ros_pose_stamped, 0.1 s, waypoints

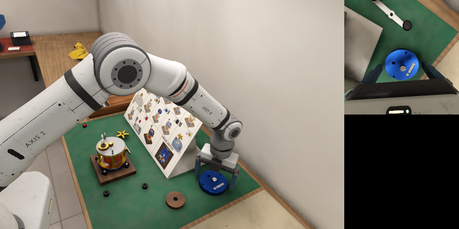R 675 133 828, 0 0 -100, 77 -63 0, 110. Base. Camera 365 -365 1450, 23 80 -55, 97 -23 7
pose: {position: {x: 0.6754, y: 0.1331, z: 0.8280}, orientation: {x: 0.904, y: 0.427, z: 0.001, w: 0.001}}
gripper: {position: 0.1100}
base: {forward: 0.0000, left: 0.0000, turn_left: 0.000}

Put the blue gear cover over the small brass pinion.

pose: {position: {x: 0.6754, y: 0.1331, z: 0.8160}, orientation: {x: 0.904, y: 0.427, z: 0.001, w: 0.001}}
gripper: {position: 0.0640}
base: {forward: -0.0008, left: 0.0000, turn_left: 0.000}
